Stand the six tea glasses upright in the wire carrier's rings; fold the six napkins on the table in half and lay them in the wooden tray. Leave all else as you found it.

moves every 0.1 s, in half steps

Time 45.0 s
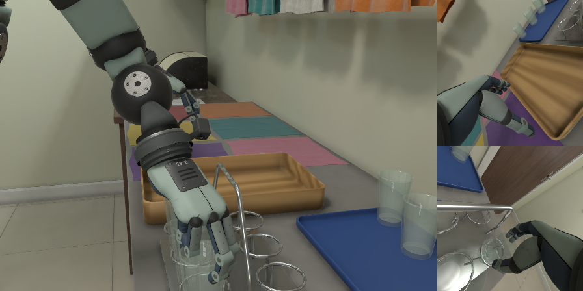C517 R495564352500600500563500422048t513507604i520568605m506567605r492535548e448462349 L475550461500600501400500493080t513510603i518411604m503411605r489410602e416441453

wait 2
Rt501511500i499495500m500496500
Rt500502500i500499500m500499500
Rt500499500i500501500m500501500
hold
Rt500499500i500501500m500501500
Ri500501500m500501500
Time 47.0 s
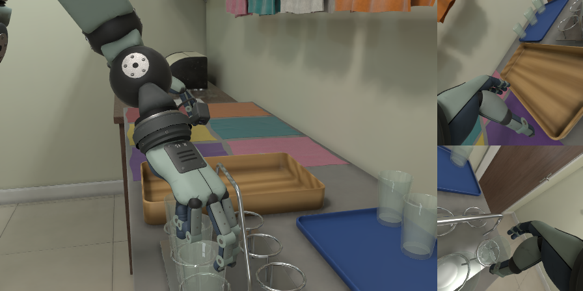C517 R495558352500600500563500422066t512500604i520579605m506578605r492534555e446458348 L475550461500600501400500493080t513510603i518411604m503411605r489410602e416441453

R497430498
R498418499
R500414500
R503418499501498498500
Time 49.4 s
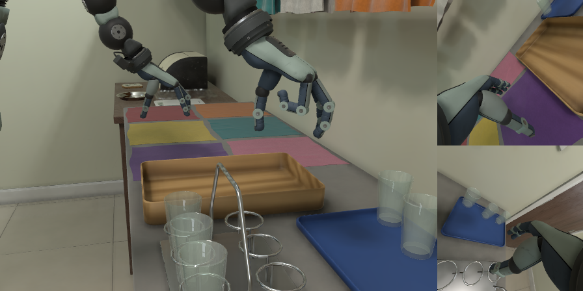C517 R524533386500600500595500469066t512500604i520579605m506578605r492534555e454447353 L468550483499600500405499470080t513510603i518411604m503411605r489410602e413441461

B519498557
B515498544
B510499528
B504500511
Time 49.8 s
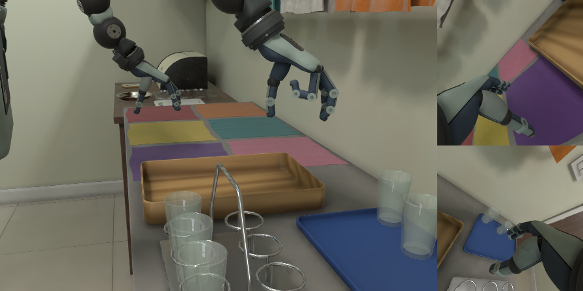C517 R529533404500600500598500480066t512500604i520579605m506578605r492534555e465447365 L462550494499600500409500459080t513510603i518411604m503411605r489410602e410441466

hold
hold
hold
hold
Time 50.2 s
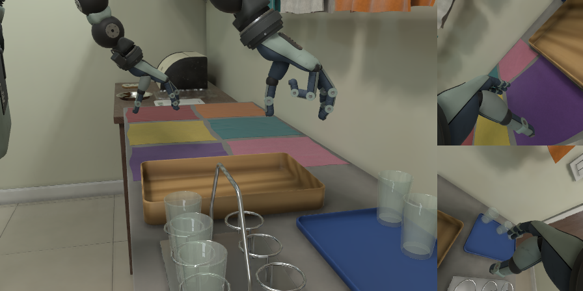C517 R528533403500600500598500480066t512500604i520579605m506578605r492534555e465447365 L462550493500600500409500459080t513510603i518411604m503411605r489410602e409441466

hold
hold
hold
R498498499
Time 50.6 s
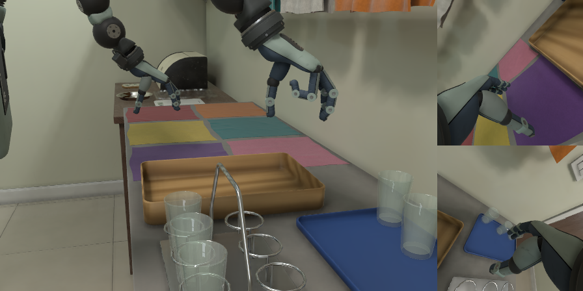C517 R529533403500600500598500480066t512500604i520579605m506578605r492534555e465447365 L462550494499600500409500459080t513510603i518411604m503411605r489410602e410441466

R503500499500496500500
R512504500500490500500
R518506501500484500500
R524508503500478500500
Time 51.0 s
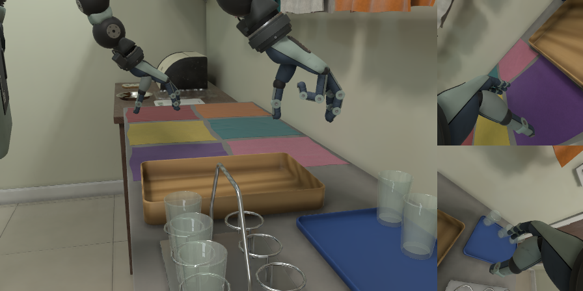C517 R532534404500600500599500489066t512500604i520579605m506578605r492534555e467448364 L462550494499600500409500459080t513510603i518411604m503411605r489410602e410441466

R531510503500472500500
R537512504500468500500
R539512505500466500500
R539514505500466500500
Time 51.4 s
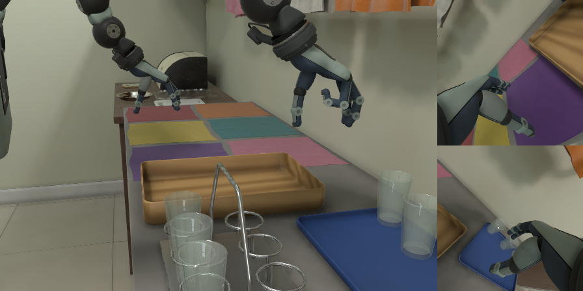C517 R540537405500600500599500513066t512500604i520579605m506578605r492534555e472451360 L462550494499600500409500459080t513510603i518411604m503411605r489410602e410441466

R539512505500466500500
R539512505500466500500
R539512505501466498500
R539512505503466499500
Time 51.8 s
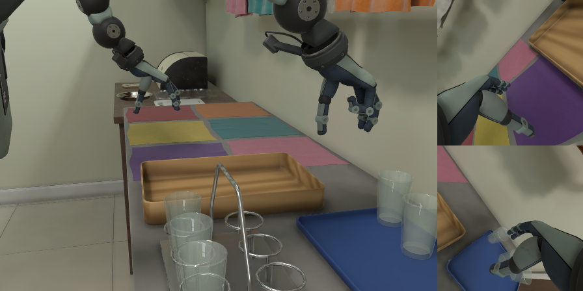C517 R549540407500600500593500537066t512500604i520579605m506578605r492534555e478456356 L462550494499600500409500459080t513510603i518411604m503411605r489410602e410441466

R539512505500466500500
R539512505500466500500
R540512508500466500500
R542514507500466500500
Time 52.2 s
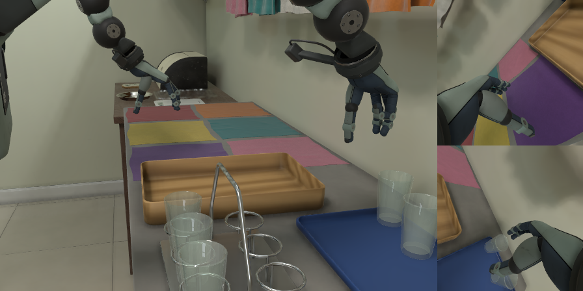C517 R558543408500600500580501560066t512500604i520579605m506578605r492534555e484463355 L462550494499600500409500459080t513510603i518411604m503411605r489410602e410441466

R555520510501468498500
R565528512501470498500
R558538512500478500500
R543540510500488500500
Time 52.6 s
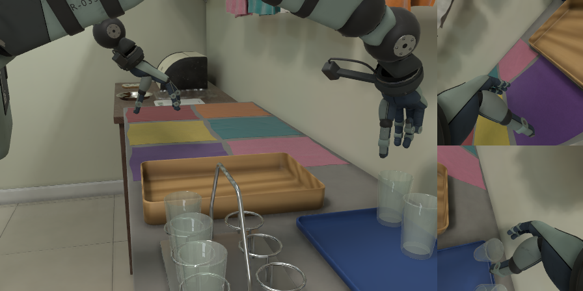C517 R571550411499600500567501574066t512500604i520579605m506578605r492534555e493478360 L463550494499600500409500459080t513510603i518411604m503411605r489410602e410441466

R522536506501494498500
R506528501
R498516499
hold
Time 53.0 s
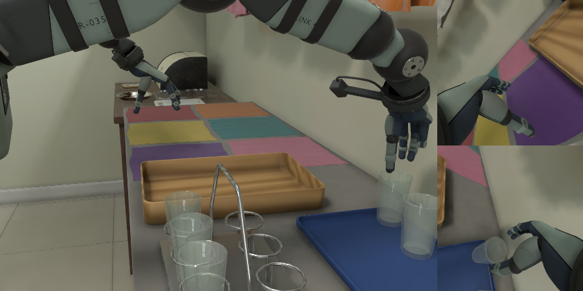C517 R573555411500600500566500575066t512500604i520579605m506578605r492534555e495486362 L462550494499600500409500459080t513510603i518411604m503411605r489410602e409441466

hold
hold
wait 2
R496496500
hold
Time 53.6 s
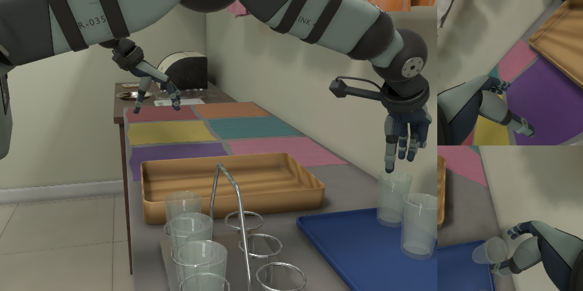C517 R573555411500600500566500575066t512500604i520579605m506578605r492534555e495486362 L462550494499600500409500459080t513510603i518411604m503411605r489410602e409441466

hold
hold
R497508501t500497500i500503500m500504500
R497518501
R499530502
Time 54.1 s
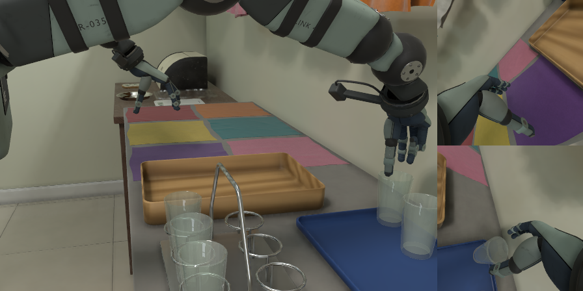C517 R573556412500600500566500575069t512499604i520580605m506580605r492534555e496487363 L462550494499600500409500459080t513510603i518411604m503411605r489410602e409441466

R501536503
R500532504
R499522502
R497510501
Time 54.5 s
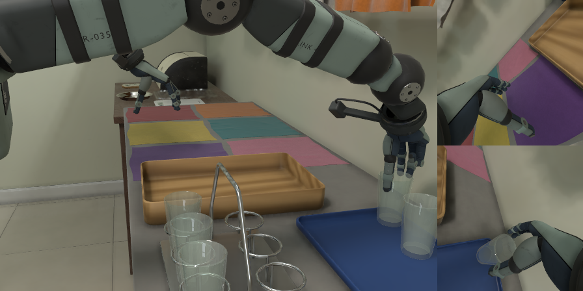C517 R574564412500600500566500575072t512497604i520582605m506582605r492534555e497492364 L462550494499600500409500459080t513510603i518411604m503411605r489410602e409441466

hold
hold
hold
Rt500504500i500497500m500496500
Rt500506500i500495500m500495500
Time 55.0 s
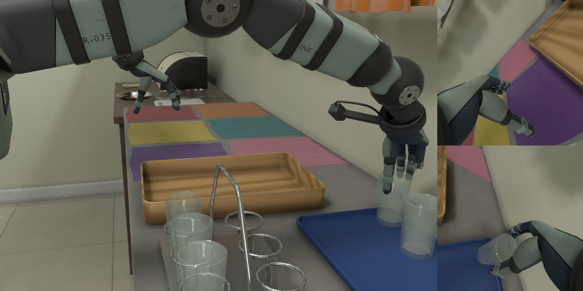C517 R574564412500600500566500575068t512499604i520580605m506580605r492534555e497492364 L462550494499600500409500459080t513510603i518411604m503411605r489410602e409441466

Rm500495500
Rt500505500i500496500m500495500
Rt500505500i500495500m500495500
Rt500505500m500495500
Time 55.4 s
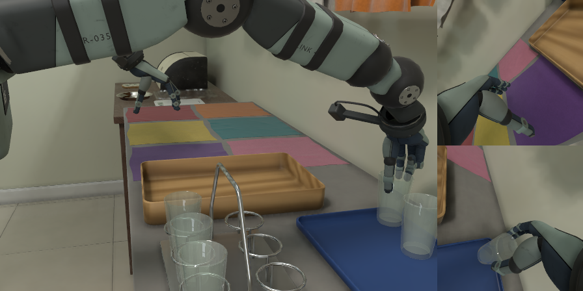C517 R574564412500600500566500575056t512505604i520574605m506574605r492534555e497492364 L462550494499600500409500459080t513510603i518411604m503411605r489410602e409441466

Rt500505500i500495500m500495500
Rt500505500i500495500m500495500
Rt500499500i500495500m500495500
Ri500495500m499500500
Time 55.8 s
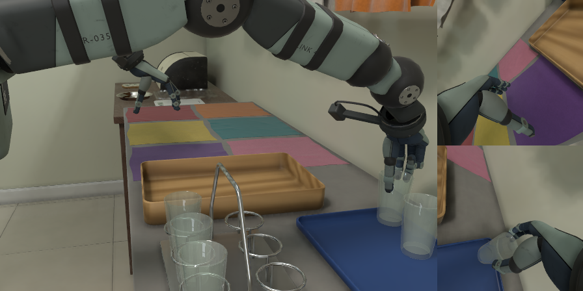C517 R574564412500600500566500575050t512506604i520569605m506569605r492534555e497492364 L462550494499600500409500459080t513510603i518411604m503411605r489410602e409441466

Rt500506500i500499500m500499500
Rt501514499i499498500m500496499r500500498
Rt501519499i499496500m500493499
Rt501515499i499494500r500500498
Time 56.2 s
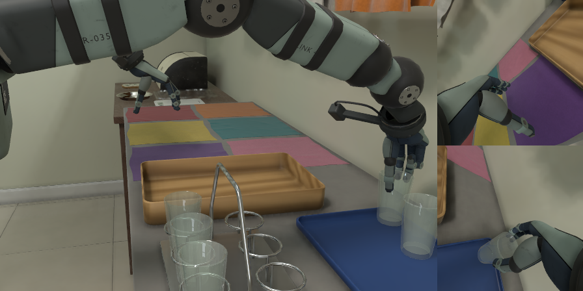C517 R574564412500600500566500575047t513510605i520570606m505569605r492534553e497492364 L462550494499600500409500459080t513510603i518411604m503411605r489410602e409441466

Rt501515498i499492499m500492498r500500498
Rr500500498
Rr500500498
hold
Rm500493499r500500498
R498492499
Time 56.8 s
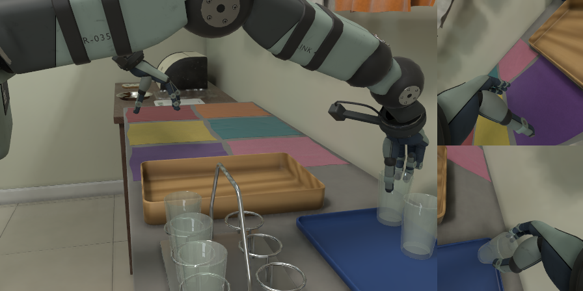C517 R574564412500600500566500575047t513509604i520569605m505568605r492534550e497492364 L462550494499600500409500459080t513510603i518411604m503411605r489410602e409441466

R498480499
R497462498500500500500r500501498
R491448495500498500500
R481440489500490500500
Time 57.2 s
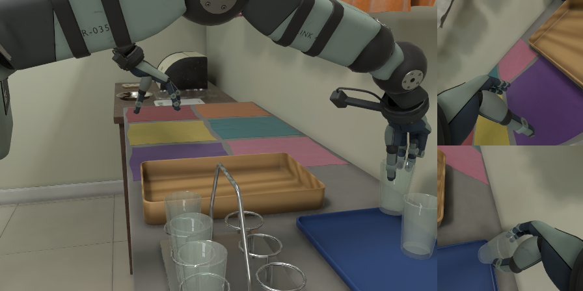C517 R574559412500600500566500575047t513509604i520569605m505569605r492535549e496488363 L463550494499600500409500459080t513510603i518411604m503411605r489410602e409441466

R468442476500480500500
R458454465500472500500r500501499
R453466462502468501500
R453474462499468502500
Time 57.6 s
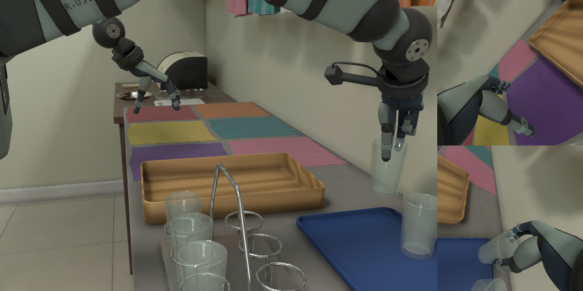C517 R566548406500600500550499586047t513509604i520569605m505568605r492536547e493477354 L462550494499600500409500459080t513510603i518411604m503411605r489410602e409441466

R452476464499468502500
R452478464500468500500
R452478464500468500500
R453478462500468500500
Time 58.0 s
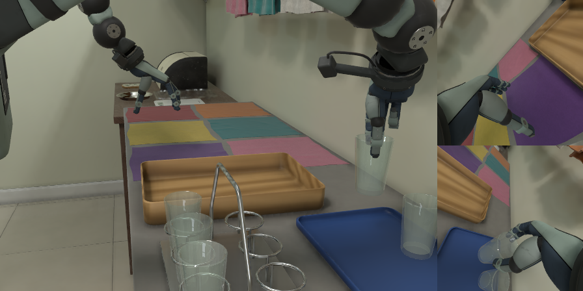C517 R556544398500600500528500596047t513509604i520569605m505568605r492536547e489471346 L462550494499600500409500459080t513510603i518411604m503411605r489410602e410441466

R454482460501468503500
R455486459501468503500
R458490458500468500500
R457494455500468500500t500515499i500493500
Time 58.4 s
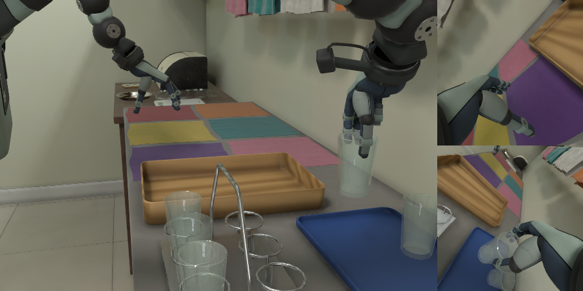C517 R547541388500600501505499600047t513509604i520569605m505568605r492536547e486468339 L462550493499600500409500459080t513510603i518411604m503411605r489410602e410441466

R458498453499468502500
R459500452499468502500
R459502452500468500500
R460502450500468500500
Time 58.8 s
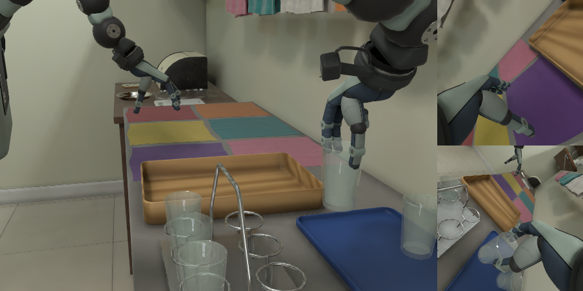C517 R540541379500600500484500599047t512509605i520569606m505569605r492536547e483466334 L462550493499600500409500459080t513510603i518411604m503411605r489410602e410441466

R459502452500468500500
R459500452500468500500
R459500452499468502500
R456504452499468502500
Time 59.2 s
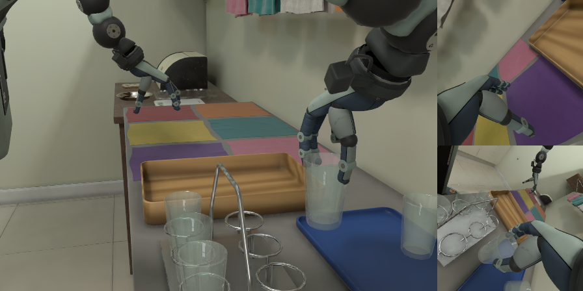C517 R532542368500600501461499592047t512509605i520569606m505569605r492536547e481465330 L462550493499600500409500459080t513510603i518411604m503411605r489410602e410441466

R454512453500468500500e491492492
R454522460500472500500e494492499
R458532472500480500500e499496509
R465536484498488499500e505500515
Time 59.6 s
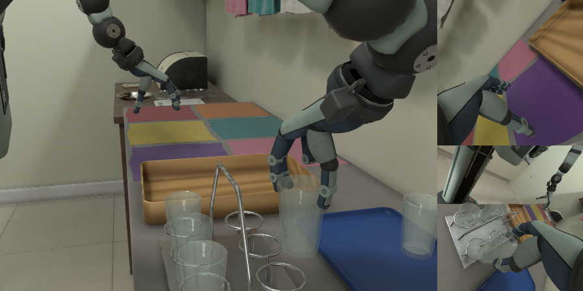C517 R522547358500600501441499581047t512509605i520569606m505569605r492536547e480463330 L462550493499600501409500459080t513510603i518411604m503411605r489410602e410441466

R474530493497492501500e506502513
R483518497
R491506499500498500500
hold
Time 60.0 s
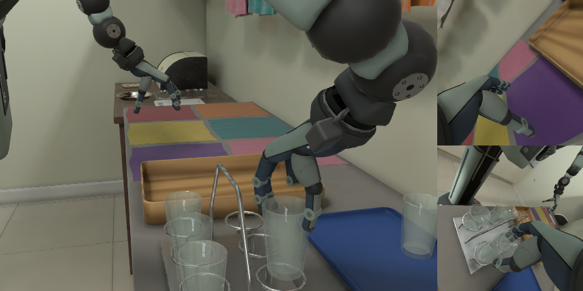C517 R519552357500600500438500578047t512509605i520569606m505569605r492536547e480463332 L463550494499600500409500459080t513510603i518411604m503411605r489410602e410441466

hold
hold
hold
R498498503
hold
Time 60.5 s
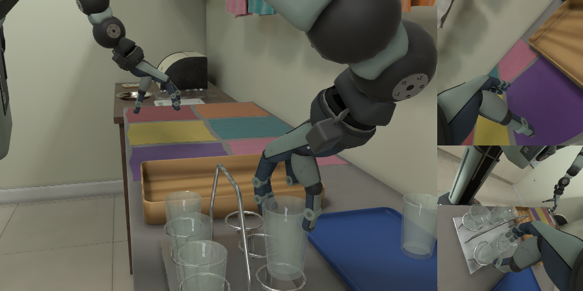C517 R519552357500600500438500578047t512509605i520569606m505569605r492536547e480463332 L462550493499600500409500459080t513510603i518411604m503411605r489410602e410441466

hold
hold
R496500502
R495504504
R494506506
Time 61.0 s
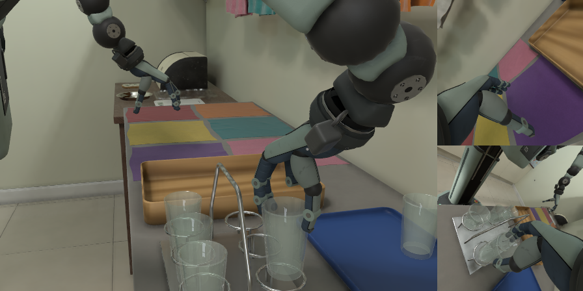C517 R519552358500600500438500578047t512509605i520569606m505569605r492536547e480463332 L462550493499600500409500459080t513510603i518411604m503411605r489410602e410441466

R494508506
R495508504t502515498
R496510502
R496510502
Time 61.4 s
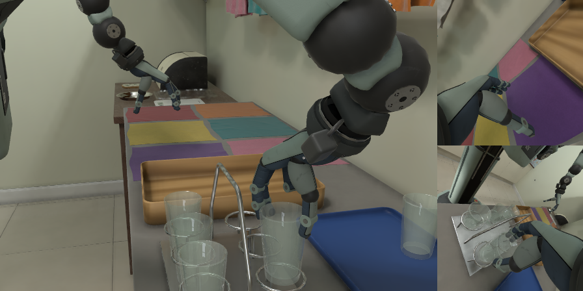C517 R518555358500600500438500578047t513509605i520569606m505569605r492536547e481464333 L462550493499600500409500459080t513510603i518411604m503411605r489410602e410441466

R497510501
R497508501
R497508501
R497510501
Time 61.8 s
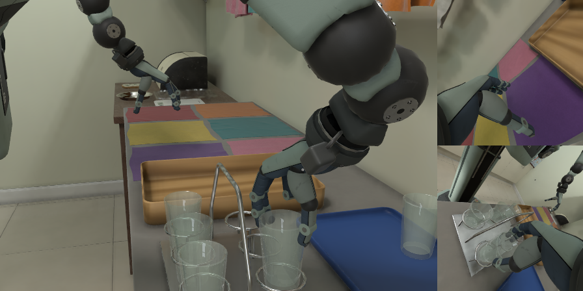C517 R518557359500600500438500578047t513509605i520569606m505569605r492536547e482465333 L462550493499600500409500459080t513510603i518411604m503411605r489410602e410441466

R497510501
R497508501
R497508501499500497500
R497510501
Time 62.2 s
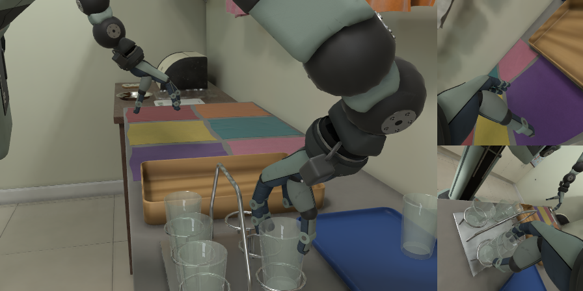C517 R518560359500600500438500578047t513509605i520569606m505569605r492536547e483466334 L463550493499600500409500459080t513510603i518411604m503411605r489410602e410441466

R497510501
R497508501
R497508501
R497510501
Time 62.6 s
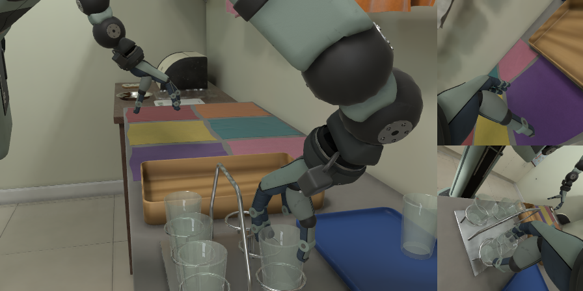C517 R518562359501600500438500578047t513509605i520569606m505569605r492536547e484467335 L462550493499600500409500459080t513510603i518411604m503411605r489410602e410441466

R497510501
R497510501
R497508501
R497498501t500515498i499492499
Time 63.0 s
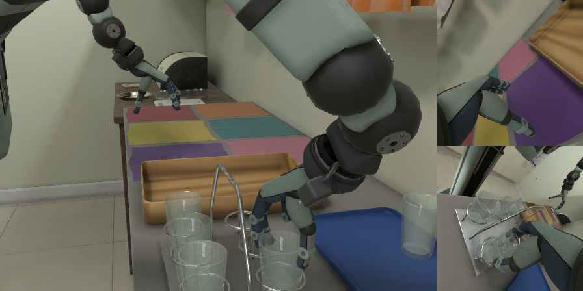C517 R518564359501600500438500578047t513509605i520569606m505568605r492536547e485469335 L462550493499600500409500459080t513510603i518411604m503411605r489410602e410441466

hold
R497498501
hold
hold
hold
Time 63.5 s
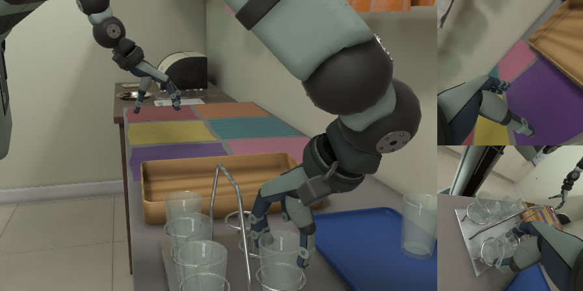C517 R518564359500600500438500578047t512509604i520569605m505569605r492536547e485469335 L462550493499600500409500459080t513510603i518411604m503411605r489410602e410441466

Rt500513498i499494499m500494499
Rt500505500i500497500m500497500
Rt501500500i500501500m500501500
Rt500499500
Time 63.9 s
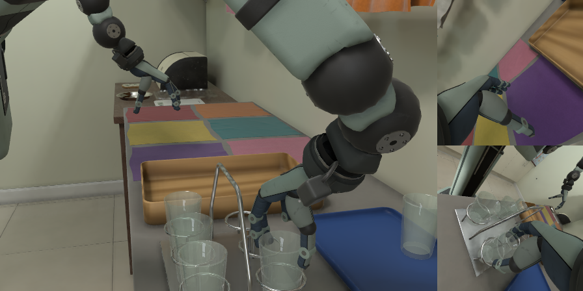C517 R518564359500600500438500578050t512508604i520570605m505570605r492536547e485468335 L462550493499600500409500459080t513510603i518411604m503411605r489410602e410441466

Ri500501500m500501500
Rt500499500i500501500m500501500
Rt500498500i500502500m500502500
Rt500494500i500506500m500506500r500499502
Rt500493500i500507500m500508500r500499504
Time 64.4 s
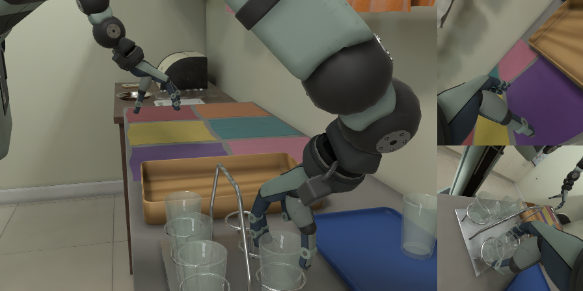C517 R518564359501600500438500578055t512505604i520573605m505572605r492536547e485468335 L462550493499600500409500459080t513510603i518411604m503411605r489410602e410441466

Rt500495500r500498505
Rr500499505
Rr500499504
Rr500500503
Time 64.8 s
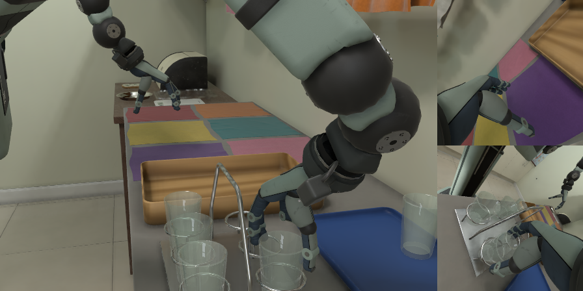C517 R518564359501600500438500578066t512500604i520578605m505578605r492534553e485468335 L462550493499600500409500459080t513510603i518411604m503411605r489410602e410441466

hold
hold
R497486501
R497472501
